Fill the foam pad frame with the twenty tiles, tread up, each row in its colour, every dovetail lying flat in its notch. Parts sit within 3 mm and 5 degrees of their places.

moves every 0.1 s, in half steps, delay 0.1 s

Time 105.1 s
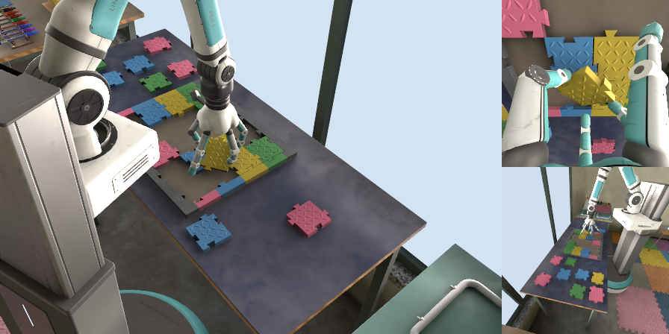C544 R484719489501600499595499470081t500452647i607465635m529540646r472538646l392465634e454559455

R447508621502544501500t500502500m499498500r499500500l499500499
R448512620502544501500t500503500r501499500l501501501
R450516612502542501500i501500499m499497500l503501502
R454518600502540501500l503501503
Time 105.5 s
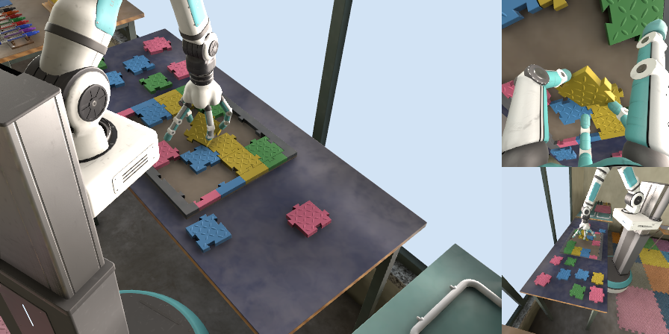C544 R473720515500600499581499441081t500452646i609465633m529540646r472539646l390464632e447564467

R466520579502530501500t500501500
R477518554503520499500m499498500l501500501
R488512525503512499500r499501500l499499499
R496508507t500501500i503499497l497499498
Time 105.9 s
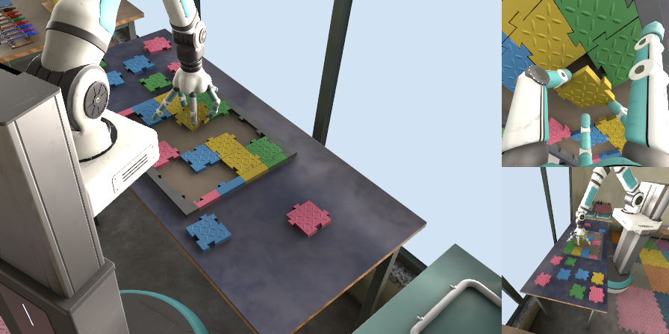C544 R465724533500600499565499424080t500452647i607465634m529540647r472538646l392465634e442571477

R500508500
R501508498i504499496m499499500l497499497
R501506498l499500499
hold
